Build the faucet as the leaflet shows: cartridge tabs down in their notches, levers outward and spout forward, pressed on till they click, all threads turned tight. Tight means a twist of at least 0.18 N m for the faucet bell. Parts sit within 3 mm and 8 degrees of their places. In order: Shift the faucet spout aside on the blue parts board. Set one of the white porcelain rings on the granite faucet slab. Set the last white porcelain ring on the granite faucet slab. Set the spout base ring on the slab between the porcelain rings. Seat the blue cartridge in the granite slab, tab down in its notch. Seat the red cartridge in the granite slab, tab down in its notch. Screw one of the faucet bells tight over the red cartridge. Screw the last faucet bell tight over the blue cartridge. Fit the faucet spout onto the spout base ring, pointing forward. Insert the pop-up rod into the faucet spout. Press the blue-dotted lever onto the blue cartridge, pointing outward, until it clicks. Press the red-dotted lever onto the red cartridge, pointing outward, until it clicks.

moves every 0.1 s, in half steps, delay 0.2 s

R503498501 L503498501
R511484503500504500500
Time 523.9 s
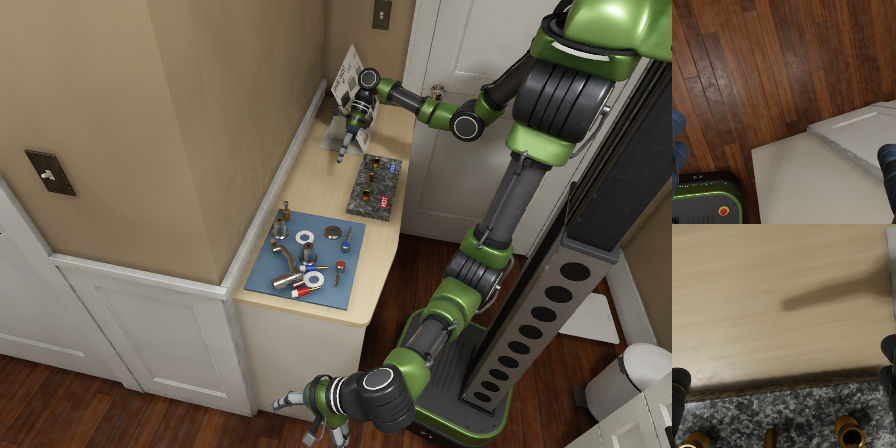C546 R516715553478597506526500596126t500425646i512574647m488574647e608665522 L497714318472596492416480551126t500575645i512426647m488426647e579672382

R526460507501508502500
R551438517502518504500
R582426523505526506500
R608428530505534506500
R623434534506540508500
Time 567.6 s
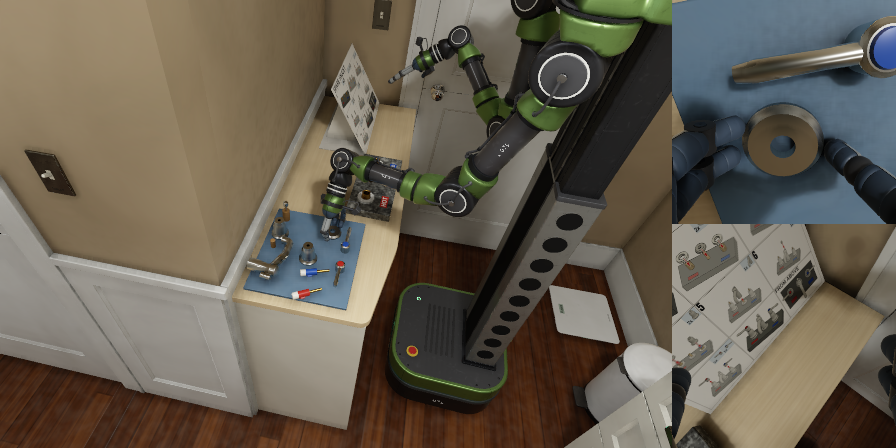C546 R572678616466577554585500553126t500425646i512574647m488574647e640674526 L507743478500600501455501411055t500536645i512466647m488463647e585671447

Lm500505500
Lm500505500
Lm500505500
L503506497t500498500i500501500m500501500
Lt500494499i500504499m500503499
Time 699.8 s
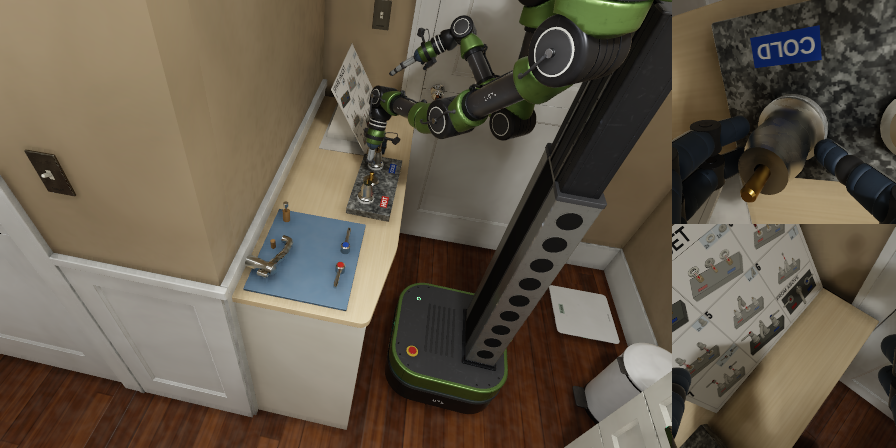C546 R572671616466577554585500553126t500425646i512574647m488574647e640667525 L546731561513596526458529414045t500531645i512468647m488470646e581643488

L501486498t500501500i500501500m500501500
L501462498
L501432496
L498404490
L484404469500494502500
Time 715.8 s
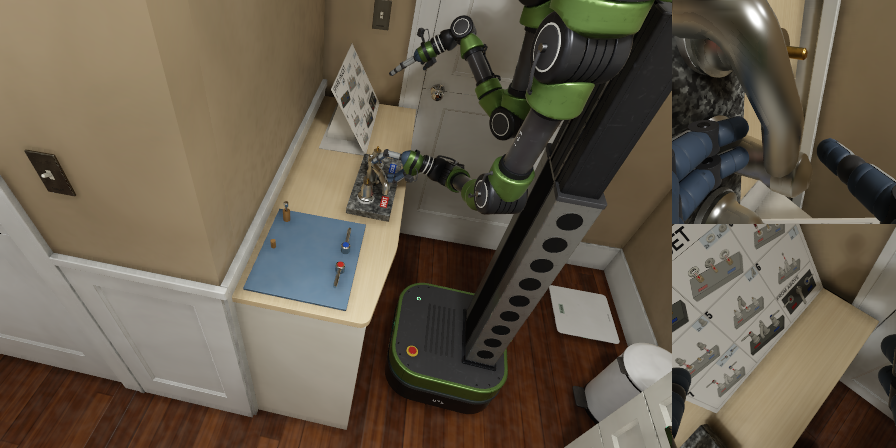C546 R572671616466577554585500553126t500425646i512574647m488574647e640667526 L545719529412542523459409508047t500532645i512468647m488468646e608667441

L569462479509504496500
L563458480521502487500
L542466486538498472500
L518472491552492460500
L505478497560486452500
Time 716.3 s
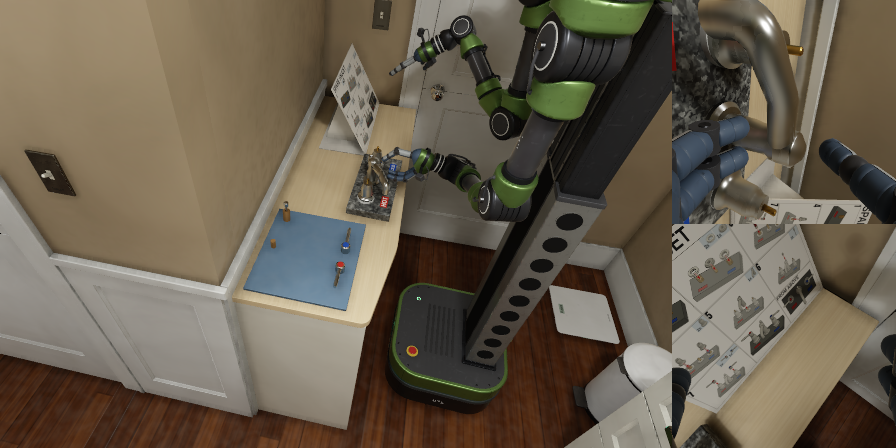C546 R572671616466577554585500553126t500425646i512574647m488574647e640667526 L553715527413542525458410506048t500533645i512468647m488468646e609668434

L501478498562482450500
L500478498561478448500
L497480497561476448500
L497480497561474448500
L498480499559472448500
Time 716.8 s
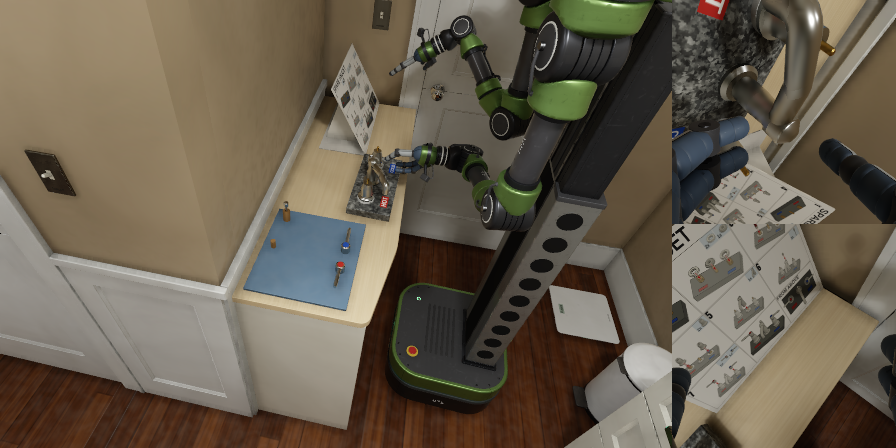C546 R572671616466577554585500553126t500425646i512574647m488574647e640667526 L557710526426555538433432469048t500533645i512468647m488468646e608668427

L496480499558470449500
L494480499558468449500
L494482499558466449500
L494482501558464449500
L492482502556462449500
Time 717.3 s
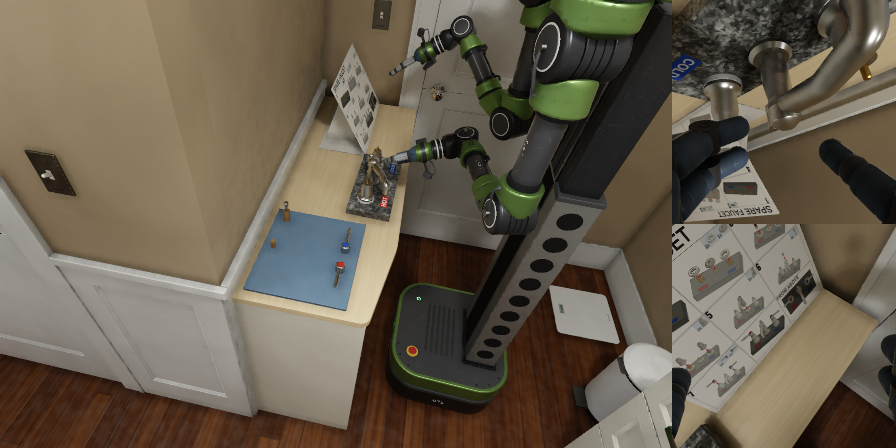C546 R572671616466577554585500553126t500425646i512574647m488574647e640667526 L556706526439562549426478436048t500533645i512468647m488468646e609667424

L490482502553462448500
L490484502551460448500
L488484503551458448500
L489486505549456449500
L487486505547456447500
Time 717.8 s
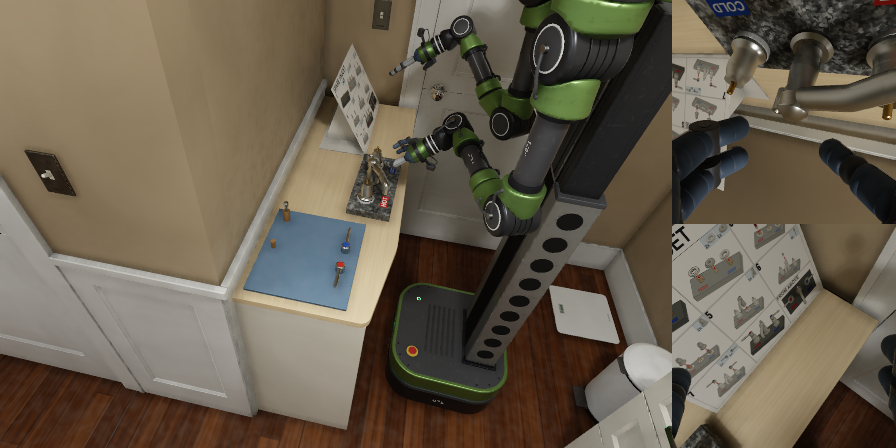C546 R572671616466577554585500553126t500425646i512574647m488574647e640667526 L554703527446561558443525421048t500533645i512468647m488468646e610667424

L485488506544456446500
L485490506544454444500
L483492506542452444500
L483492506540452443500
L483494506538452443500
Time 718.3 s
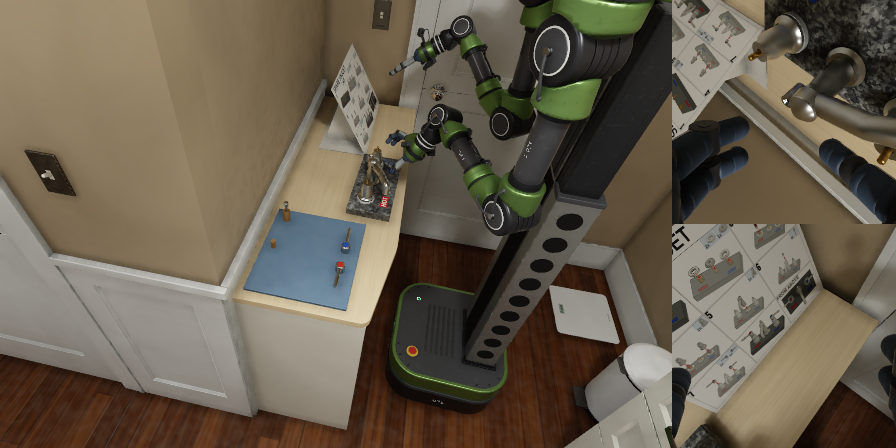C546 R572671616466577554585500553126t500425646i512574647m488574647e640667526 L551701529450560562489567427048t500533645i512468647m488468646e610668426

L483494508535452442500
L482496509533454441500
L482498509530454437500
L481500507527454436500
L481504507525454434500
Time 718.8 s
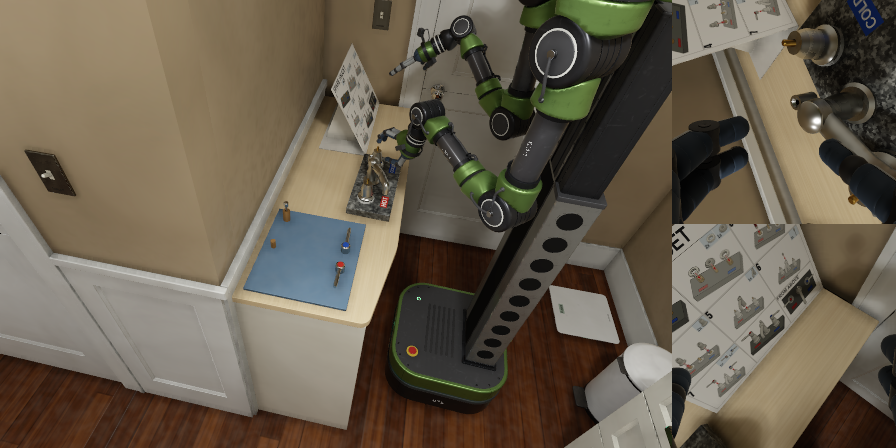C546 R572671616466577554585500553126t500425646i512574647m488574647e640667526 L548700530453562562534578448048t500533645i512468647m488468646e609668431

L481506507523456433500
L483508506520458431500
L483510506517460428500
L487512505515462426500
L489514505513466425500
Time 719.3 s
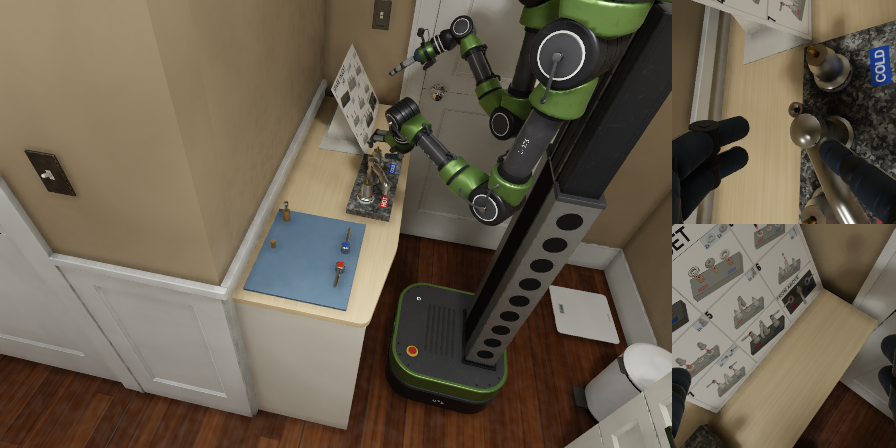C546 R572671616466577554585500553126t500425646i512574647m488574647e640667526 L544701532465571561581556482048t500533645i512468647m488468646e604667436

L492514502510470432500
L494512501508476440500
L496510499504482456500
hold
hold
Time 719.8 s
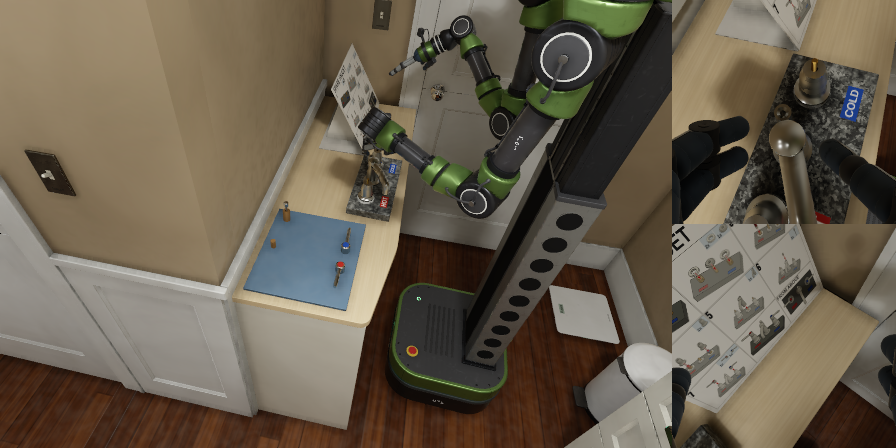C546 R572671616466577554585500553126t500425646i512574647m488574647e640667526 L542704533487578561599512506048t500533645i512468647m488468646e596666441

hold
hold
L501520504504500501500
L500540510508498500500
L501556514511498502500
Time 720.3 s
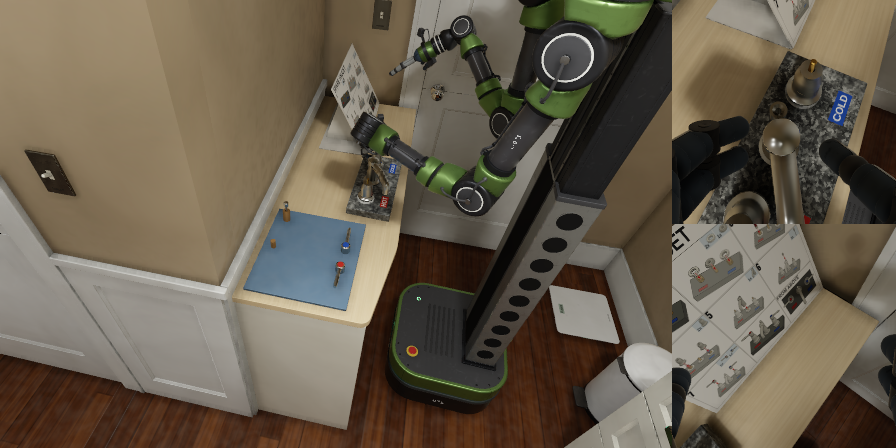C546 R572671616466577554585500553126t500425646i512574647m488574647e640667525 L542705533493579561599500511048t500533645i512468647m488468646e594666442

L501558514511498502500
L501552514
L501542512
L500526508
L501514504
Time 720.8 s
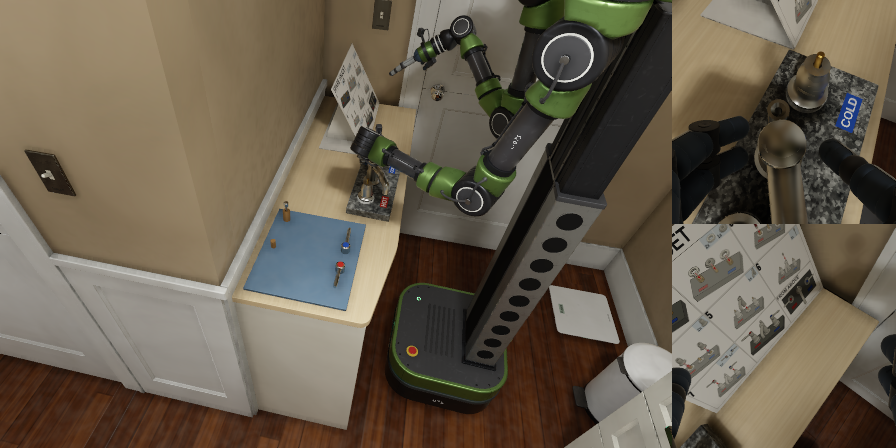C546 R572671616466577554585500553126t500425646i512574647m488574647e640667525 L541715536492575565599500512048t500533645i512468647m488468646e595666442

hold
hold
hold
L501498498t500496500i500504500m500504500
Lt500488500i500512500m500512500
Li500512500
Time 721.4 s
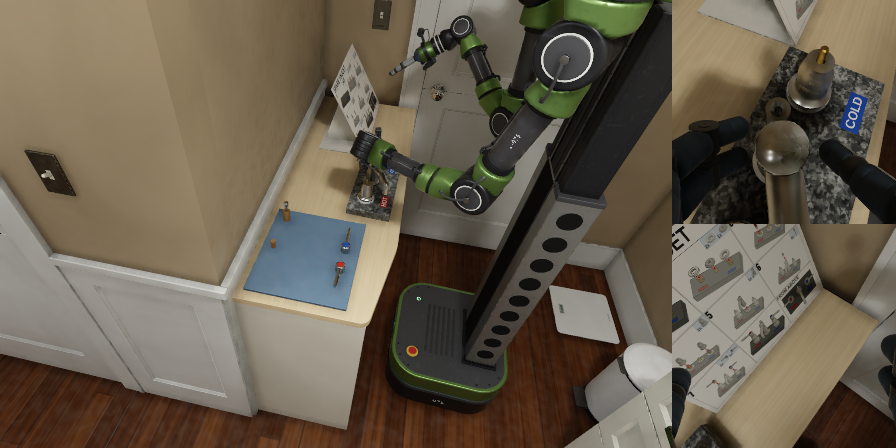C546 R572671616466577554585500553126t500425646i512574647m488574647e640667525 L541718537492575565599500512048t500533645i512468647m488468646e594666443

Lt500488500i500512500m500512500
Lt500495498i500504498m500504498
Lt500480491i500514494m500515494
Lt500467482i500524489m500526489
Lt500465480i500528487m500530487
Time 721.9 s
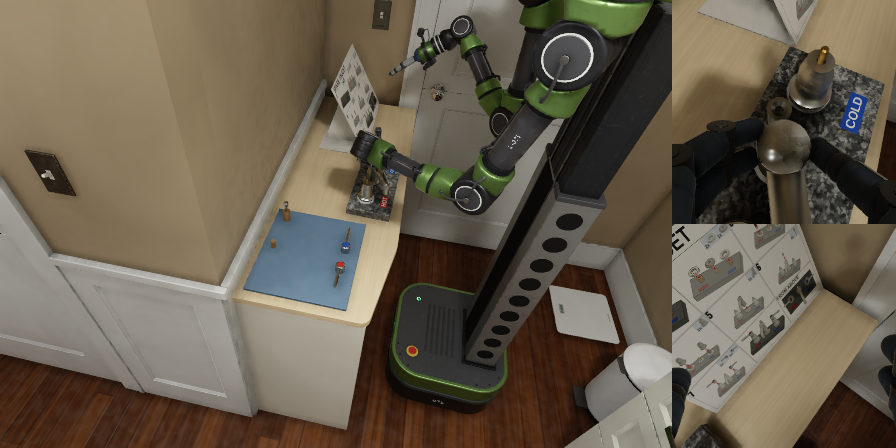C546 R572671616466577554585500553126t500425646i512574647m488574647e640667525 L541718537492575565599500512030t500524646i512478647m488476647e594666443

Lt500466481i500530487m500532487
hold
hold
L503498497502492500500
L503498497502482500500
L506496499502470500500
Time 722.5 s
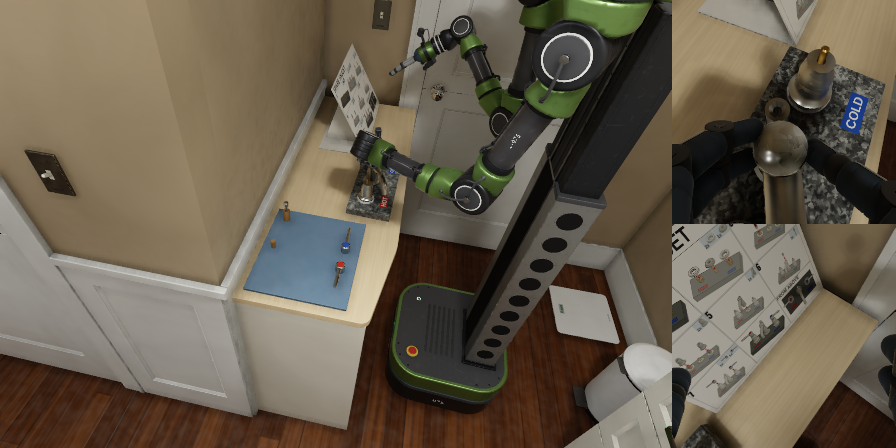C546 R572671616466577554585500553126t500425646i512574647m488574647e640667525 L541718537492575565599501512027t500521644i512478646m488476646e594666443

L506496499500462500500
L508496498500456500500
L508496498500454500500
L508496498502454500500
L506496501502454500500
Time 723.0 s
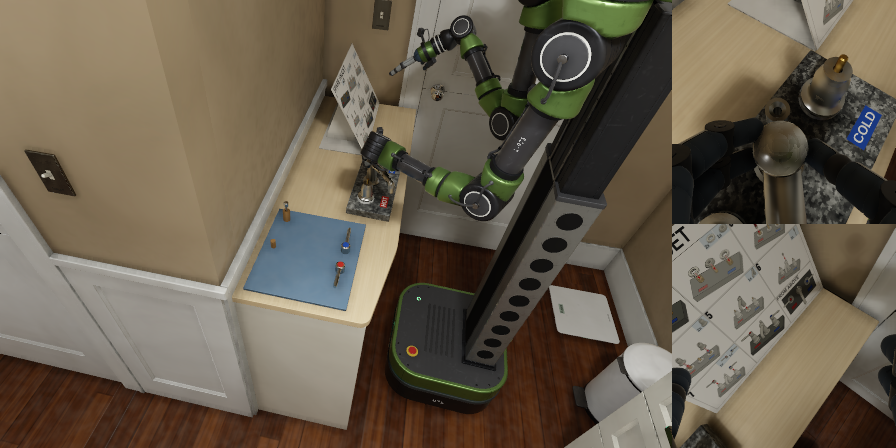C546 R572671616466577554585500553126t500425646i512574647m488574647e640667525 L542718538478575562594501533027t500521644i512478646m488476646e599667439

L504496501502452500500
L506496501502452500500
L506494501500452500500
L506494501500454502500
L506494501500454502500
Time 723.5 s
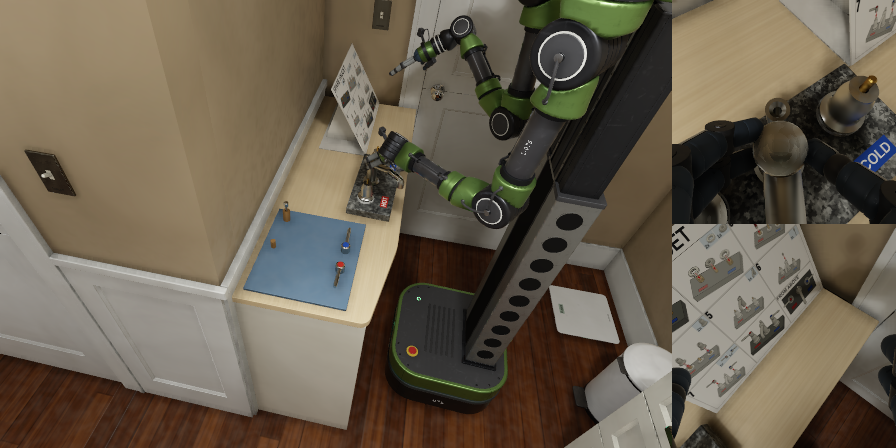C546 R572671616466577554585500553126t500425646i512574647m488574647e640667526 L542718538460576552579500561027t500521644i512478646m488476646e606668434

L504494501502454501500
L504494501502454501500
L502494501502454501500
L505494503502460501500
L505494503502466501500
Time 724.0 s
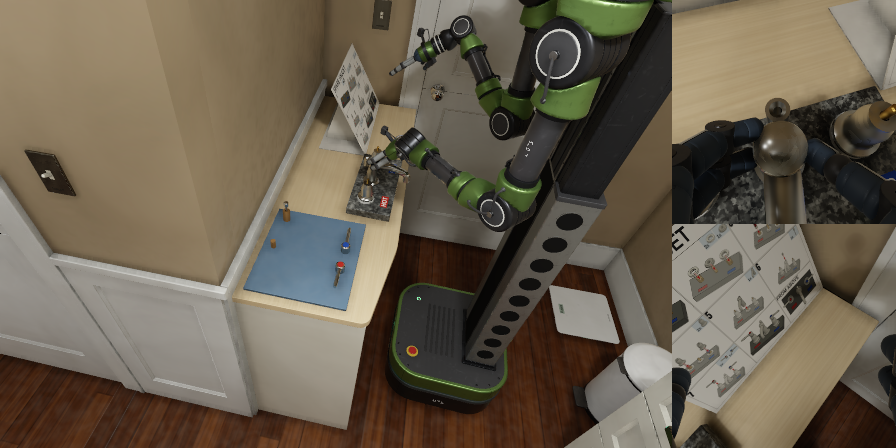C546 R572671616466577554585500553126t500425646i512574647m488574647e640667526 L542718538445576536556501583027t500521644i512478646m488476646e609668431

L504494501502478501500t500467483i500530486m500532486
hold
hold
L501496498
hold
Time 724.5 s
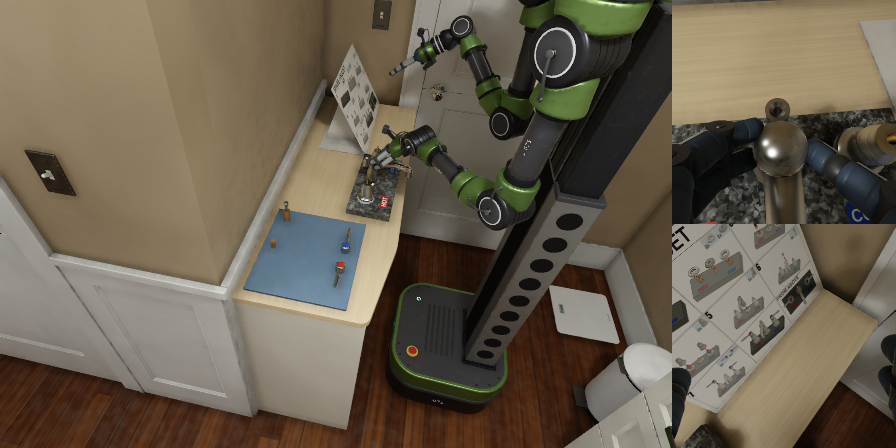C546 R572671616466577554585500553126t500425646i512574647m488574647e640667526 L542718539439575526540500592027t500521644i512478646m488476646e608668431

hold
L500500500498500499500
L499502502495498497500
L497504503493498496500
L497504503495498495500
hold
L498500500
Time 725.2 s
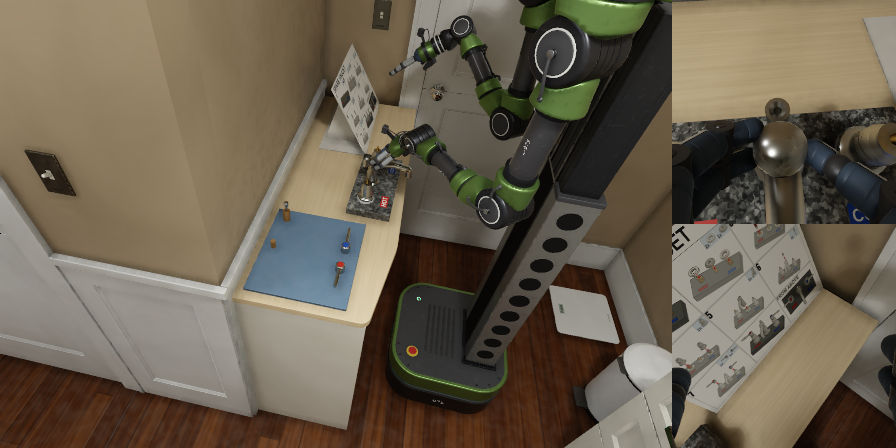C546 R572671616466577554585500553126t500425646i512574647m488574647e640667526 L542718539440576525539501592027t500521644i512478646m488476646e608668433

hold
hold
L500508498500500500500
L500516498
L501526498
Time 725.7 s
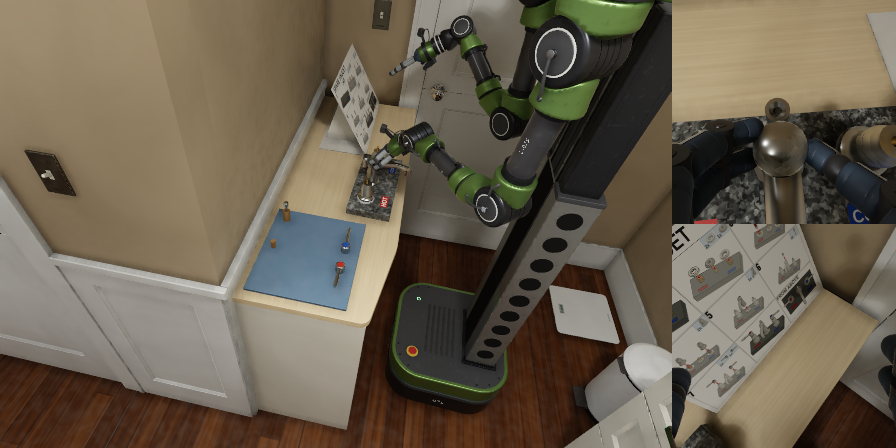C546 R572671616466577554585500553126t500425646i512574647m488574647e640667526 L542718539441578523539502592027t500521644i512478646m488476646e607668434

L501534498
L501540498
L501544496t500466481i500529487m500531487
L501546496
hold
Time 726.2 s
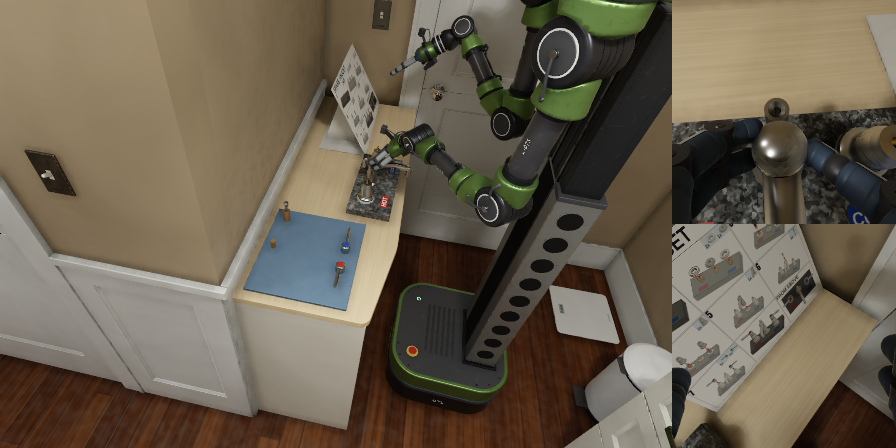C546 R573670615466577554585500553126t500425646i512574647m488574647e640666525 L542719540440577524539502592027t500520643i512478646m488475646e607667434

hold
L501540494
L501528494
L501512494
L501498494
L501486494
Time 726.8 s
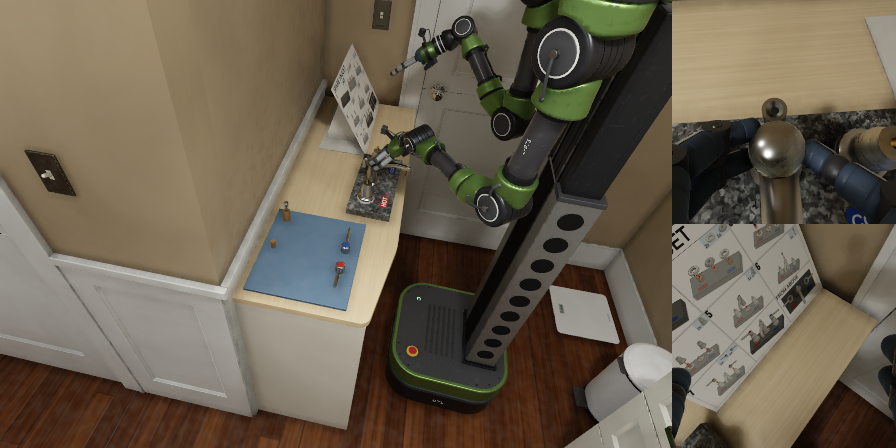C546 R573670616466577554585500553126t500425646i512574647m488574647e640667525 L542719540440576524538502592027t500519642i512476646m488474645e607668434

L501486494
L501486496
hold
hold
hold
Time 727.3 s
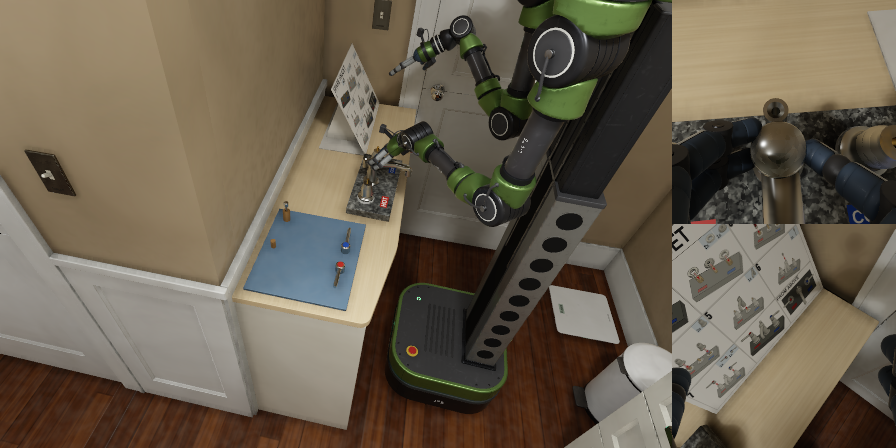C546 R572671617466577554585500553126t500425646i512574647m488574647e640667526 L542719540442578522539503592027t500520643i512477646m488474645e607668434

hold
Lt500482493i500516495m500516496
Lt500499500i500500501m500501500
Lt500501500i500499500m500499500
Lt500502499i500498499m500498499
Lt500503499i500496499m500497499
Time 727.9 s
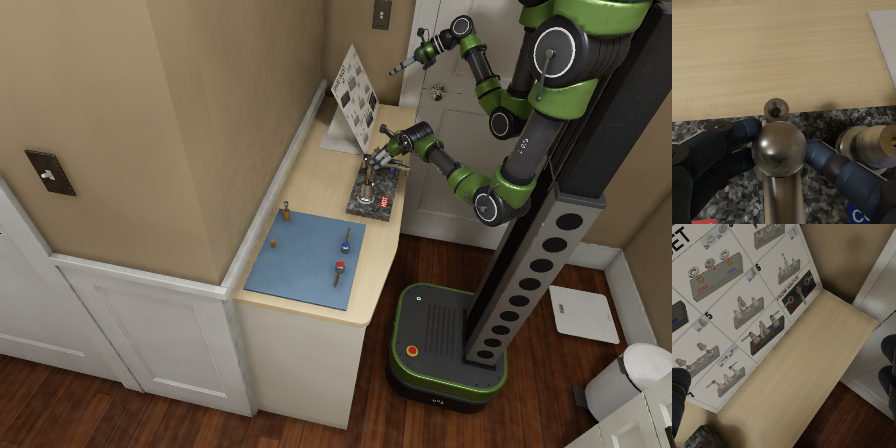C546 R572671616466577554585500553126t500425646i512574647m488574647e640667526 L542718539442578522539502592029t500521644i512476647m488474646e607668434

Lt500506500i500494500m500495500
Lt500507502m500497501
Lt500506502i500496500
L507488496i500498500
L513468493t500502501
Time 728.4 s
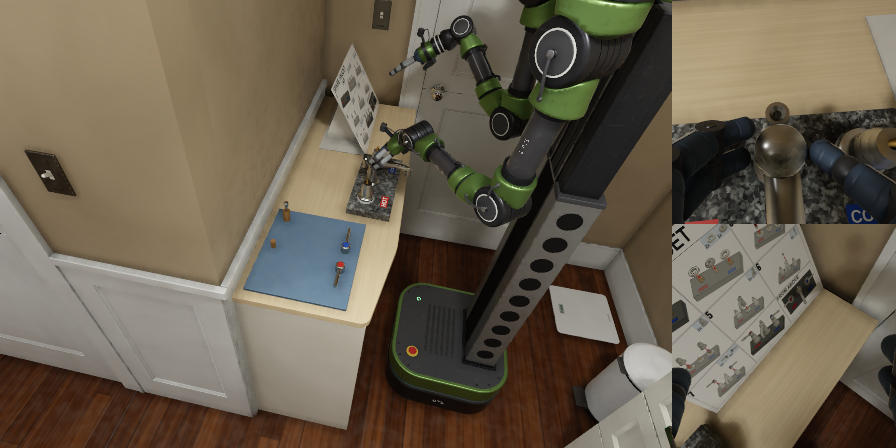C546 R572671616466577554585500553126t500425646i512574647m488574647e640667526 L541717539442578523539502592040t500528644i512471646m488469646e607668434

L511444485498502500500
L497426472498504499500
L469428456493508496500
L434446440487512491500
L406468428481518490500
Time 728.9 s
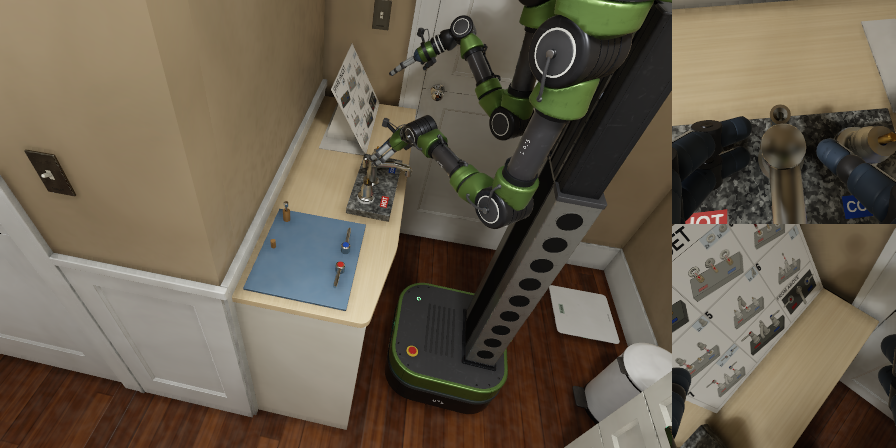C546 R572671616466577554585500553126t500425646i512574647m488574647e640667526 L543712538442578523539503592045t500532646i512470646m488469646e608668432

L389484424481522488500
L381492424478524487500
L380498422478522487500
L380502422478522487500
L380504422478522487500
